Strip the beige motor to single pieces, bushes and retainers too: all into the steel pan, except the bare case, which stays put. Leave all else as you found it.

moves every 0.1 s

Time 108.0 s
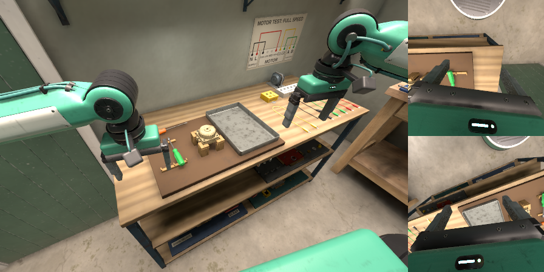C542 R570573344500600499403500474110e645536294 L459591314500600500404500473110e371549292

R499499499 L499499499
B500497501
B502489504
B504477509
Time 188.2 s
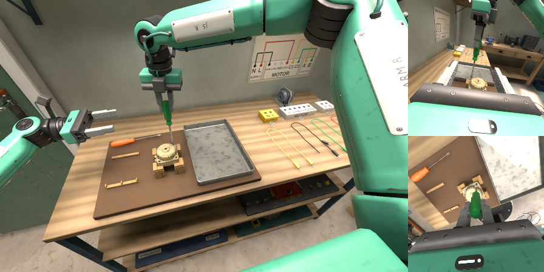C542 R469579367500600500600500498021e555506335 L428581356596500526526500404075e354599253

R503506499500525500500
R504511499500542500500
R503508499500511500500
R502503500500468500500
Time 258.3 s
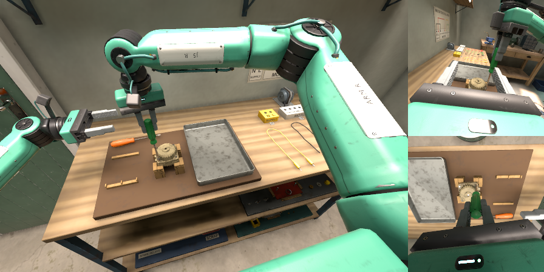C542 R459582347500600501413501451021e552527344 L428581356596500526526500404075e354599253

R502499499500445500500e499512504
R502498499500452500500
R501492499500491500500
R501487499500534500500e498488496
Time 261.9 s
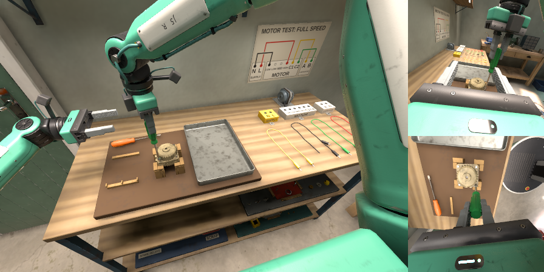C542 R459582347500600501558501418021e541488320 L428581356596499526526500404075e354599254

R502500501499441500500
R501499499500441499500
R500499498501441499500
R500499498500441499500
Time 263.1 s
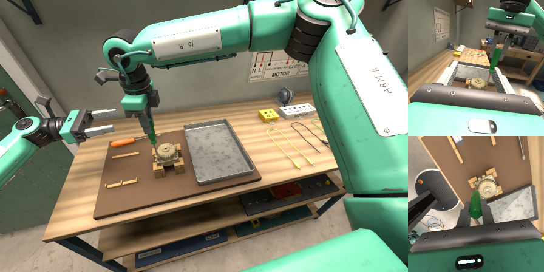C542 R458582347501600501491499600021e550514339 L428581356596500526526500404075e354599253

R502499498499442500500
R502499498499442500500
R502499498500441499500
R502499498500441499500e500515506
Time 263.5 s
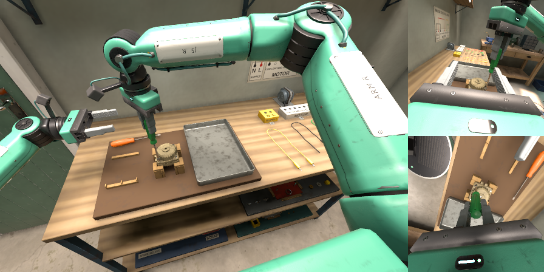C542 R459582347500600501418500558021e551521342 L428581356596500526526500404075e354599253

R502499498500441499500
R502499499499441499500
R503499499499441500500e500514505
R503499499499441500500
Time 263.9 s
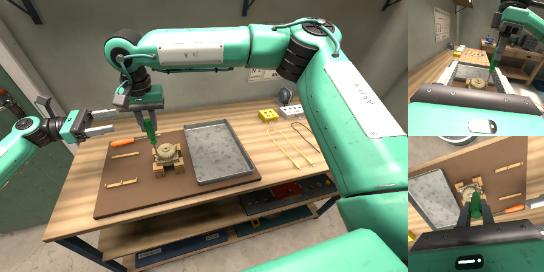C542 R459582347500600501403500475021e552526344 L428581356596500526526500404075e354598253

R502499499500441500500
R502499499500442499500e498513504
R502498499500450500500
R501492499500488500500
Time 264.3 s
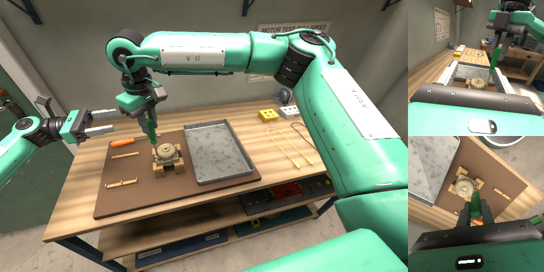C542 R459582347499600501453501412021e552531346 L428581356596500526526500404075e354599253

R501487498499531500500
R500489498499552500500e497484495
R501496498500556500500e498485495
R501498499500557500500e498486495
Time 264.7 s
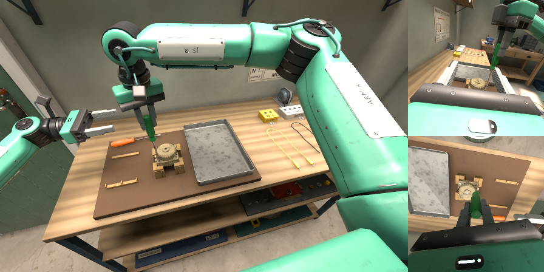C542 R459579346500600501411501455021e552525344 L428581356596500526526500404075e354599253

R501499499500557501500
R501499500500557501500
R500499499500556501500
R500499500500556500500e496487494
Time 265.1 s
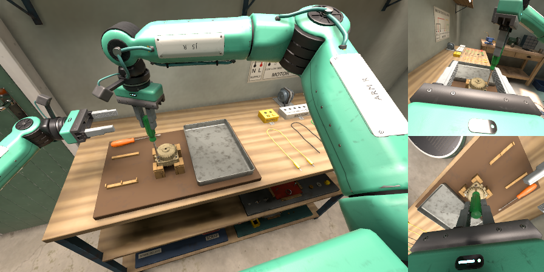C542 R459579346500600500407500536021e551520342 L428581356596500526526500404075e354599253

R501499500500557500500
R501498500500557500500
R501498499500556501500
R501499500500556501500e497485492
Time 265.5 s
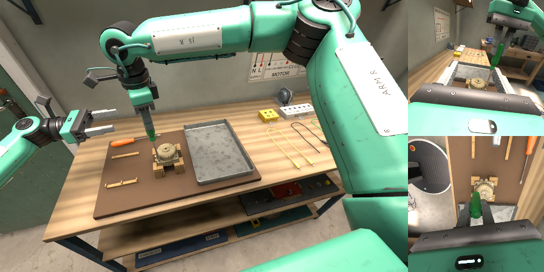C542 R459579347501600500464500593021e550514339 L428581356596500526526500404075e354599253

R501499500500557500500
R502498500500557500500
R502499500500556500500
R502499500500556501500e495483490
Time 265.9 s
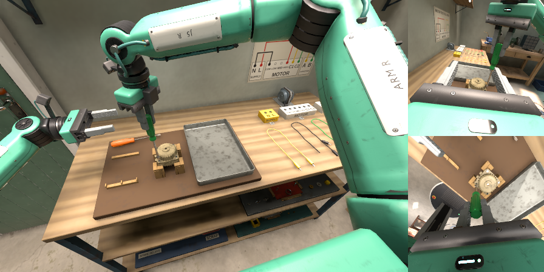C542 R459579347501600499546500589021e549507335 L428581356596500526526500404075e354598253

R502499500500557501500
R502499499500557500500
R502499499500553500500
R501498500500533500500
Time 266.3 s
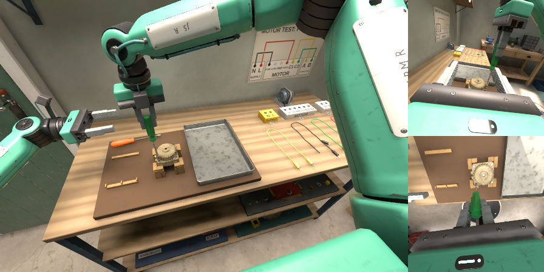C542 R459579347500600499596500527021e547500330 L428581356596500526526500404075e354599253

R502499499500512500500
hold
hold
R501505500500525500500
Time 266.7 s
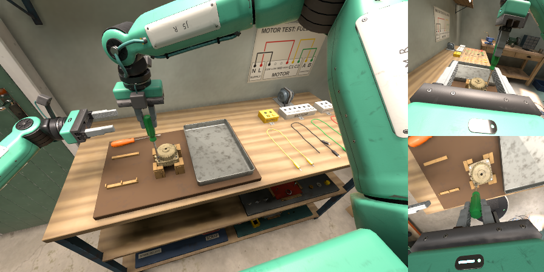C542 R459579347500600499599500517021e547499329 L428581356596500526526500404075e354599253

R502510501500542500500e490490491
R501508500500511500500e495499498
R501502499501468500500
R501501500500447500500
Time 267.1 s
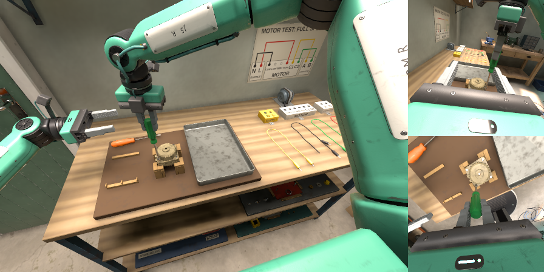C542 R459582348500600500600500505022e546498329 L428581356596499526526500404075e354599254

R501499500500443500500
R501499499500443500500e504520514
R501499498500443500500
R501498498500443500500
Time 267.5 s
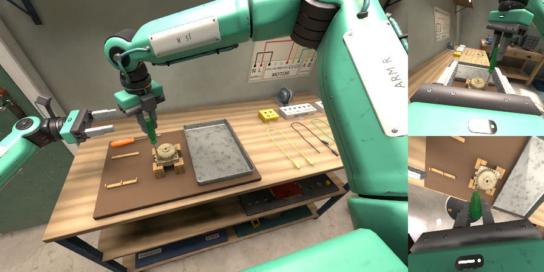C542 R459582347500600500562500578021e548507335 L428581356596500526526500404075e354599253

R501499498500443500500
R501499498500444500500e501517509
R501499498500443500500
R501498498500443500500
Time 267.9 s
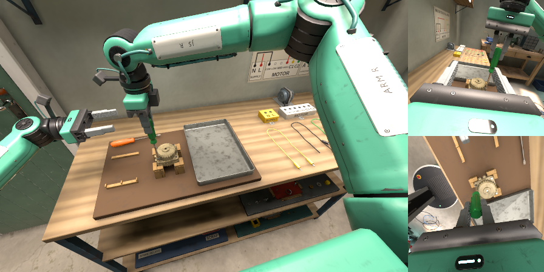C542 R458582347501600500483500599021e550514339 L428581356596500526526500404075e354599253

R502499498500443500500e501516508
R502499499500443500500
R502499499500443500500
R502499499500443499500e500515506
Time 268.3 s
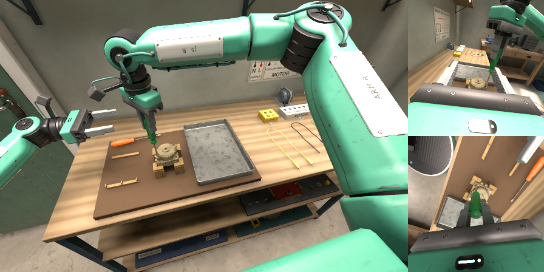C542 R459582347500600500415500553021e551521342 L428581356596500526526500404075e354599253

R502499499500443500500
R502499499500443500500
R502499499501443500500e500512504
R502499499501443500500
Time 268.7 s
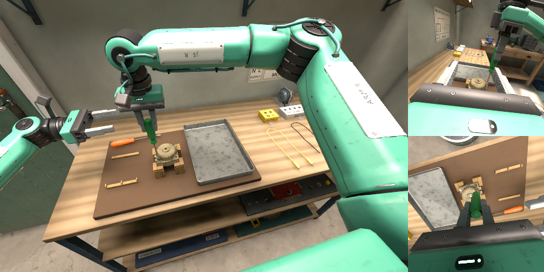C542 R459582347500600500404500472021e552526344 L428581356596500526526500404075e353599253

R502499499501443500500
R502499500500443500500
R502498500500451500500e499509503
R501492499500491500500
